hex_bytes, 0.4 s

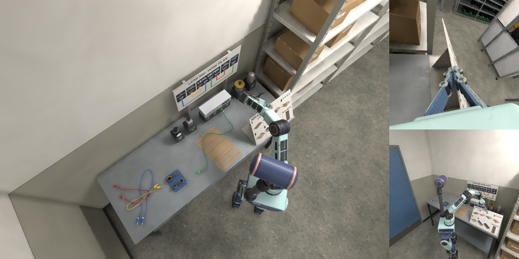R 477 1602 841, 76 64 10, 52 -51 -69, 2. Base. Camera 2737, -5 92 38, 100 6 0

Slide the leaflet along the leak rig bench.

7FA7FB80B800800800D31800800800
